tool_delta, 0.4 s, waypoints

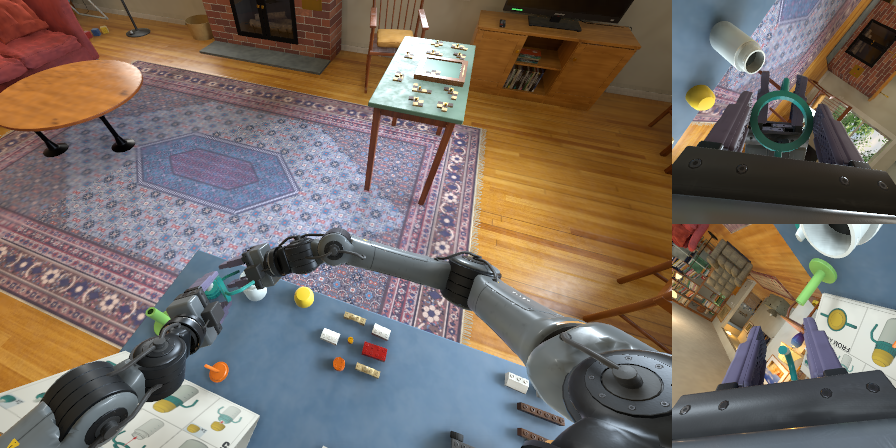R -264 627 306, -91 41 -2, 33 71 -62, 42. L -261 575 238, 0 59 81, -30 -77 57, 65. Head -40 54. Camera 820, 0 81 59, 100 0 0

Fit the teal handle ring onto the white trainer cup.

R523503440491509477500 L498502506502502510493
